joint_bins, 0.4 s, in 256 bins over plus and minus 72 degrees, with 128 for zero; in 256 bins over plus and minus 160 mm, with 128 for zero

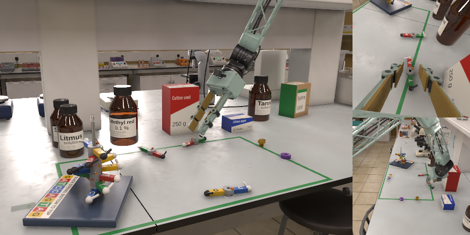R joints 71 51 101 69 44 -139, 513 -708 968, 65 12 -75, 17 -98 0, 49. Torso joints 219. Base. Camera 1090 321 1296, -41 -88 -24, -91 42 1

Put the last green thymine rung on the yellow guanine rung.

128 128 128 129 128 127 71 128 128 128 128
